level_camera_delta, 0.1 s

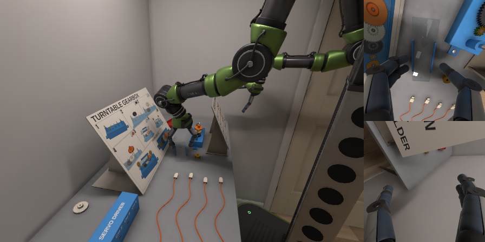R 311 261 921, -63 71 31, -63 -71 32, 126, tips 0 -75 146, 12 74 147, -12 74 147. L 4 400 664, -1 100 0, 100 1 5, 61, tips 0 40 145, 12 -38 146, -12 -39 147. Base. Camera 443, 0 39 92, 100 -1 0

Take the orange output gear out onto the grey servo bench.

Rt500500500 L505492493500500500501t500500500i500500500m500500500 B500500500
